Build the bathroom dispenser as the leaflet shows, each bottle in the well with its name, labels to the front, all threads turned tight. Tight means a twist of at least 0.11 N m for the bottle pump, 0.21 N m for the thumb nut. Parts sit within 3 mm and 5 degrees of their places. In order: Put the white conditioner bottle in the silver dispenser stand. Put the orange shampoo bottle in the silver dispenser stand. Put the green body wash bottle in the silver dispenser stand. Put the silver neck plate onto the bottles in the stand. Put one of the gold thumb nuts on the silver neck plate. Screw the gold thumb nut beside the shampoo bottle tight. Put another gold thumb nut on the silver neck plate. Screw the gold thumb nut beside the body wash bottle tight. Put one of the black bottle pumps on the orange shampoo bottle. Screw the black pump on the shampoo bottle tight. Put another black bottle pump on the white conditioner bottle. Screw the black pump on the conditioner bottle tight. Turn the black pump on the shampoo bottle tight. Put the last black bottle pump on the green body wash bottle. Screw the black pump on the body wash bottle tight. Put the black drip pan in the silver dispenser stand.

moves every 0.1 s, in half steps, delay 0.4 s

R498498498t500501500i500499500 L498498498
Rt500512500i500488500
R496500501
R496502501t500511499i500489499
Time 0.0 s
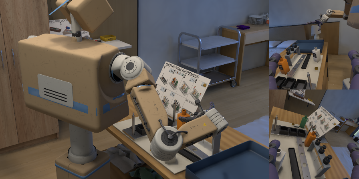C522 R564662594488521597590461520126t500426646i500574647e524646499 L460655685573507432432507427126t500575646i500426647e365637695

Rt500507499i500490499
Rt500506500i500489500
Rt500505500i500488500
Rt500506500i500488500
Rt500507500i500488500
R496496499t500508500i500488500
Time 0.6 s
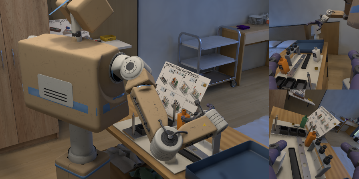C522 R564663594488521597590462520099t500441646i500557646e524647499 L460655685573507432432507427126t500575646i500426647e365637695

R495494497t500508500i500488500
R495494497t500508500i500488500
Rt500508500i500495500
Rt500508500i500495500
Rt500511500
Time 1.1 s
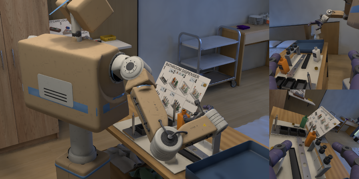C522 R564663594488521597590462520071t500451646i500539647e523647499 L460655685573507432432507427126t500575646i500426647e365637695

Rt500501500i500496499
Rt500510498i500482495
Rt500505500i500499500
R496498501t500513498i500486497
R494498510500498500500t500501501i500509502
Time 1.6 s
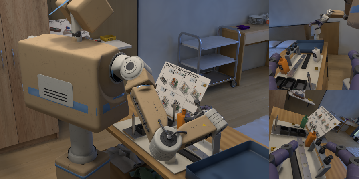C522 R564663594488521597590462520048t500465646i500530647e523647499 L460655685573507432432507427126t500575646i500426647e365637695

R489498523500494502500
R482498537501490504500i500510502
R474498549501488504500
R466496559499486504500t500499500e536502523
R458496567499482504500e545498527
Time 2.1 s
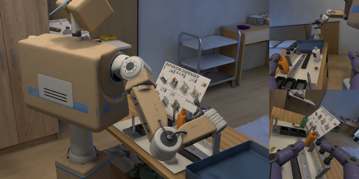C522 R563663596487521597590462521032t500474645i500522645e525647500 L460655685573507432432507427126t500575646i500426647e365637695

R450496571497480505500e551498534
R442496572495478503500e554496541
R438496571492478502500e559490542
R434500564490478500500e559484544
R430506555486478501500e559478544
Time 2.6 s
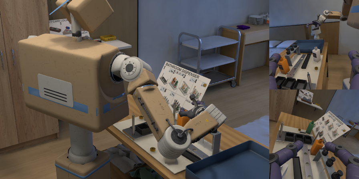C522 R555663611473521594588466533042t500471646i500529646e534648507 L460655685573507432432507427126t500575646i500426647e365637695

R433510542484480500500e558468540
R438516532481484498500e558460538
R449522518478488495500e553454533
R458528503474492495500e548450530
R472534492472496494500e542446523
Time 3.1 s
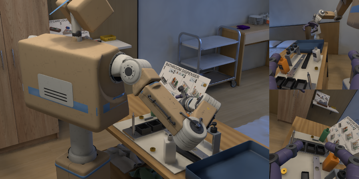C522 R538664628455528584580471553042t500470646i500529646e549643518 L460655685573507432432507427126t500575646i500426647e365637695

R485536481472502494500e535444517
R498538472474508494500e526444508
R508538463474512494500e521442501
R518536459474516495500e516446497
R523532456477518497500e508454492
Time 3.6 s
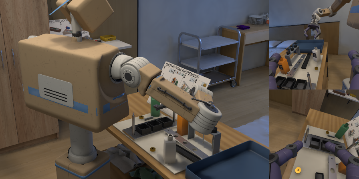C522 R527672631450547572575481564042t500470646i500529646e561630524 L460655685573507432432507427126t500575646i500426647e365637695

R526530453477522497500e505454487
R528524453479522499500e501460485
R529520455483522498500e496468482
R525518457485522499500e496474482
R520514463488520501500
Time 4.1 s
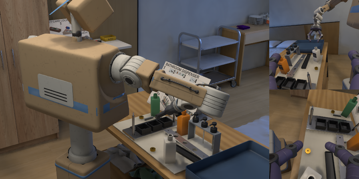C522 R532683621461565566582492556042t500470646i500529646e564616522 L460655685573507432432507427126t500575646i500426647e365637695

R518510469490518500500
R514508472492516500500
R508504480496512501500
R503502487
R501500494498502500500
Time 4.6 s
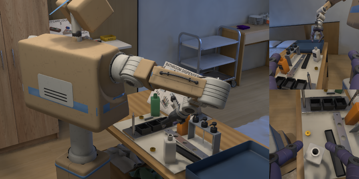C522 R539688610474574563592498540042t500470646i500529646e563609517 L460655685573507432432507427126t500575646i500426647e365637695

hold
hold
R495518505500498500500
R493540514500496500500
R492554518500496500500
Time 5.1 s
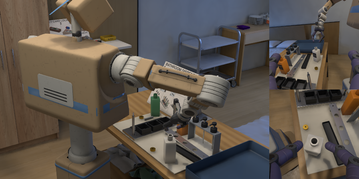C522 R541690607478576562594500533042t500470646i500529646e562607516 L460655685573507432432507427126t500575646i500426647e365637695

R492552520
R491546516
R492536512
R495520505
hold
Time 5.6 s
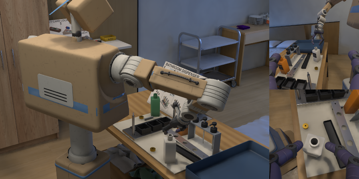C522 R541698610477576561594501535042t500470646i500529646e564615521 L460655685573507432432507427126t500575646i500426647e365637695

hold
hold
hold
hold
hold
